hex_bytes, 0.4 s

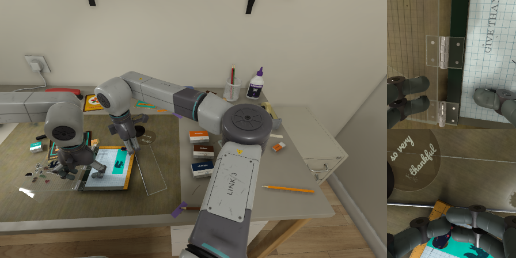R -192 550 458, 6 100 0, 54 -3 -84, 0, tips 0 -9 129, 12 3 129, -12 7 131. L -320 561 344, -13 99 0, 99 13 6, 45, tips 0 31 130, 12 -30 131, -12 -30 131. Camera 574, 4 69 72, 100 -6 0

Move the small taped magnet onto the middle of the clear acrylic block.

8017FA7A5800800800FFF8008008008008008008008008008008008008008008009F8800800800800800800800800800
